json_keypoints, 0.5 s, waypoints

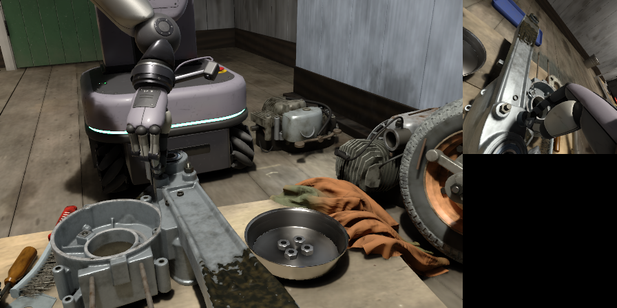R 535 -100 215, 1 0 -100, 88 -47 0, 3, tips 13 27 104, 13 49 105, 5 37 56, -8 34 50. Camera 1096 -178 465, -87 30 -39, 34 94 -4
{"arm": {"points": [534.3, -100.4, 334.7, 524.8, -95.0, 214.6, 545.1, -105.8, 214.7], "thumb": [13.3, 27.3, 104.4], "index": [13.2, 49.2, 105.4], "middle": [5.3, 36.7, 56.4], "ring": [-8.2, 33.8, 50.0]}}

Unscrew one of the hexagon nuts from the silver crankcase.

{"arm": {"points": [536.0, -100.4, 334.9, 529.6, -107.6, 214.9, 543.7, -93.5, 214.9], "thumb": [13.5, 34.7, 102.5], "index": [14.5, 42.1, 103.2], "middle": [5.3, 36.7, 55.3], "ring": [-8.2, 34.3, 48.9]}}
